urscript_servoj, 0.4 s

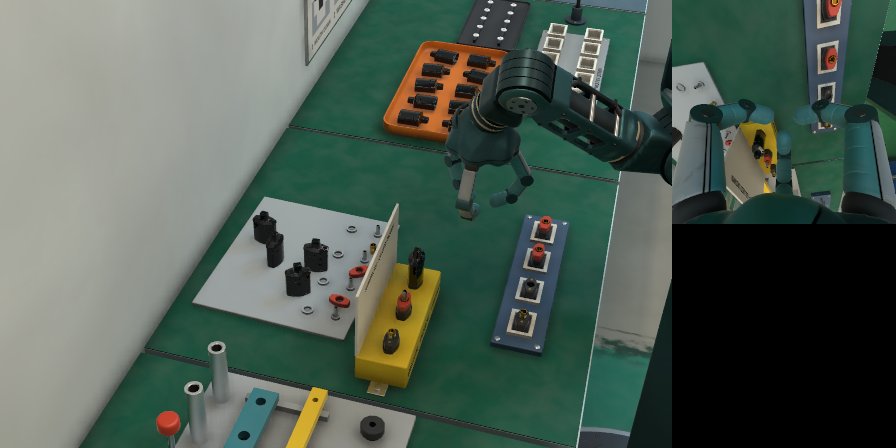R joints -75 -8 133 -37 -106 -129, 202 220 120, -3 -2 -100, -99 -12 4, 26, tips 0 -22 137, 18 11 137, -19 11 137. Torso joints 739. Base. Camera -737 895 979, 71 -34 -62, -43 -90 0
servoj([-1.3035, -0.1309, 2.3171, -0.6421, -1.8521, -2.2507])
rq_move(209)
set_thumb([0.000, -0.022, 0.137])
set_index([0.018, 0.011, 0.137])
set_middle([-0.019, 0.011, 0.137])
set_torso([0.739])
set_base([0.000, 0.000, 0.0000])

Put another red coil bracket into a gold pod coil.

servoj([-1.2391, 0.1585, 2.1354, -0.5164, -1.8234, -2.5131])
set_index([0.019, 0.011, 0.137])
set_base([0.000, 0.000, 0.0005])
